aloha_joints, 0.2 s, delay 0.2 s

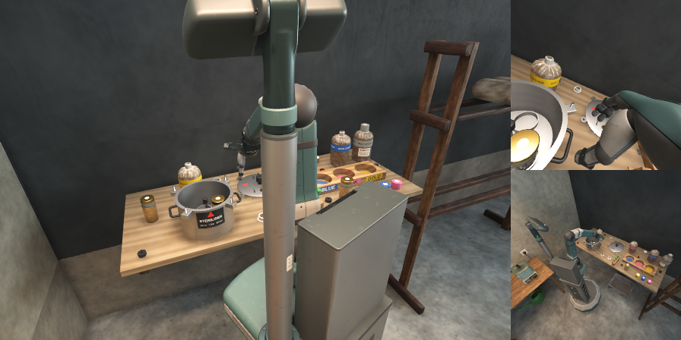R joints 21 -1 125 17 19, 508 -148 224, 12 16 -98, 80 -60 0, 66, tips 15 6 125, 24 87 126, 6 87 125. Torso joints 570. Base. Camera -337 433 762, 70 -54 -46, -63 -78 -4
[0.373, -0.014, 2.185, 0.296, 0.335, 0.68, 0.015, 0.006, 0.125, 0.024, 0.087, 0.126, 0.006, 0.087, 0.125, 0.570, 0.000, 0.000, 0.000]

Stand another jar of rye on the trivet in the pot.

[0.375, -0.011, 2.182, 0.296, 0.334, 0.68, 0.015, 0.007, 0.125, 0.024, 0.088, 0.126, 0.006, 0.087, 0.125, 0.570, 0.000, 0.000, -0.230]
